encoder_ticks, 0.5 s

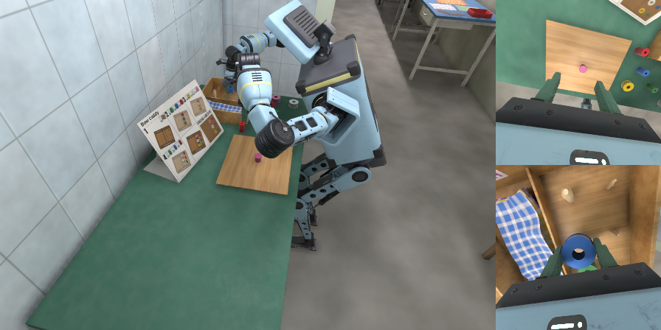R joints 132 39 -110 87 96 -73 47, 603 -242 91, 13 1 -99, -1 -100 -1, 55. L joints 140 62 -77 122 115 -110 66, 382 286 283, 0 1 -100, 1 -100 -1, 65. Torso joints 373. Base. Camera 182 1233 912, 14 -72 -68, -97 -22 3
3548,2489,795,3036,3135,1219,2582,55,3636,2752,1172,3434,3358,791,2801,65,373,0,0,2048

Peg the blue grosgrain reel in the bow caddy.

3523,2488,792,3034,3117,1240,2586,50,3636,2752,1172,3434,3358,791,2801,65,373,0,0,2048
